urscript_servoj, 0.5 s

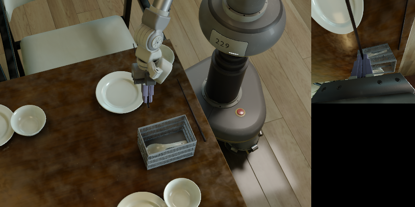R joints 37 39 22 101 4 27 -62, 574 -137 145, 33 17 -93, -60 79 -7, 5. Torso joints 107. Camera 1386 217 1563, -48 -19 -85, -43 90 4
servoj([0.6422, 0.6885, 0.3920, 1.7640, 0.0652, 0.4695, -1.0816])
rq_move(241)
set_torso([0.107])

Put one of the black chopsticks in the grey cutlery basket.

servoj([0.4756, 0.6941, 0.2175, 1.4767, 0.1813, 0.4894, -0.6459])
rq_move(255)
